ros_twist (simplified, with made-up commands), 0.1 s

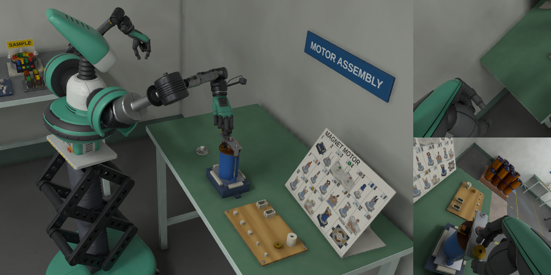R 403 -426 236, -1 1 -100, -44 -90 0, 28, tips 15 25 125, 24 68 125, 6 68 126, -10 41 65, -22 39 58. L 411 184 338, -1 0 -100, -91 42 1, 8, tips 15 -31 124, 15 -63 126, 7 -44 74, -10 -40 66, -22 -39 59. Base. Camera -630 -1512 1161, 55 64 -54, 77 -64 3

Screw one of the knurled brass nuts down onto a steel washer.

right_twist: {linear: {x: 0.005, y: 0.010, z: -0.002}, angular: {x: 0.05, y: -0.01, z: 2.05}}
right_gripper: {position: 0.028}
right_thumb: {thumb_x: 0.000, thumb_y: 0.000, thumb_z: 0.000}
right_index: {index_x: 0.000, index_y: 0.000, index_z: 0.000}
right_middle: {middle_x: 0.000, middle_y: 0.000, middle_z: 0.000}
right_ring: {ring_x: 0.000, ring_y: 0.000, ring_z: 0.000}
right_little: {little_x: 0.000, little_y: 0.000, little_z: 0.000}
left_twist: {linear: {x: 0.000, y: 0.000, z: 0.000}, angular: {x: 0.00, y: 0.00, z: 0.00}}
left_gripper: {position: 0.007}
left_thumb: {thumb_x: 0.000, thumb_y: 0.000, thumb_z: 0.000}
left_index: {index_x: 0.000, index_y: 0.000, index_z: 0.000}
left_middle: {middle_x: 0.000, middle_y: 0.000, middle_z: 0.000}
left_ring: {ring_x: 0.000, ring_y: 0.000, ring_z: 0.000}
left_little: {little_x: 0.000, little_y: 0.000, little_z: 0.000}
cmd_vel: {linear: {x: 0.000, y: 0.000}, angular: {z: 0.00}}
